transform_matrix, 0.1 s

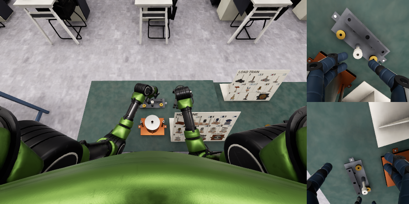R 461 -174 181, 0 0 -100, -98 20 0, 102, tips 0 -60 145, 12 59 147, -12 59 147. L 486 8 138, 0 0 -100, 60 -80 0, 40, tips 0 29 145, 12 -28 147, -12 -28 147. Base. Head 0 66. Camera 93 -1 968, 41 0 -91, 0 -100 0
right matrix: -0.201 -0.980 -0.001 0.461 -0.980 0.201 0.001 -0.174 -0.001 0.001 -1.000 0.181; gripper: 0.102; thumb: 0.000 -0.060 0.145; index: 0.012 0.059 0.147; middle: -0.012 0.059 0.147
left matrix: 0.798 0.602 -0.004 0.486 0.602 -0.798 -0.003 0.008 -0.005 0.000 -1.000 0.138; gripper: 0.040; thumb: 0.000 0.029 0.145; index: 0.012 -0.028 0.147; middle: -0.012 -0.028 0.147
base: 0.000 0.000 0.000
head: -0.002 1.149

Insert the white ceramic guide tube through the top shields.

right matrix: -0.201 -0.980 -0.001 0.461 -0.980 0.201 0.001 -0.173 -0.001 0.001 -1.000 0.181; gripper: 0.103
left matrix: 0.798 0.603 0.000 0.486 0.603 -0.798 -0.003 0.008 -0.002 0.003 -1.000 0.137; thumb: 0.000 0.028 0.145; index: 0.012 -0.027 0.147; middle: -0.012 -0.028 0.146
